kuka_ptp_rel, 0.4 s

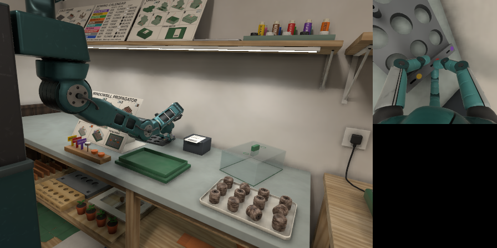R joints 0 56 53 44 -99 49, 738 103 34, 59 22 -78, 55 -81 19, 12, tips 0 -21 152, 4 2 145, -16 9 152. Torso joints 543. Base. Camera -264 -598 421, 84 49 -24, 52 -85 7

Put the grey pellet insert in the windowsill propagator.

PTP_REL {A1 3.56, A2 -2.08, A3 4.41, A4 0.67, A5 -2.50, A6 1.05}
GRIP(0.0)
SET_index({index_x 0.1, index_y -0.9, index_z -1.1})
SET_middle({middle_x 0.0, middle_y 0.0, middle_z -1.0})
